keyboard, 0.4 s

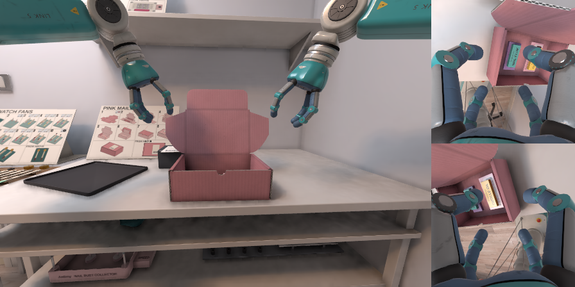R 182 -7 383, -34 90 26, 35 38 -85, 66, tips 0 -40 123, 40 0 123, 0 39 123, -39 0 123. L -156 -16 403, 32 91 26, 41 -38 83, 66, tips 0 39 123, 39 0 123, 0 -39 123, -40 0 123. Base. Head 9 10. Camera 993, 0 17 99, 100 0 0

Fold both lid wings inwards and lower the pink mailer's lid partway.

R> a4 r12 w54 i5 q13 j2 L> a1 r7 w38 i5 e10 l3 x1
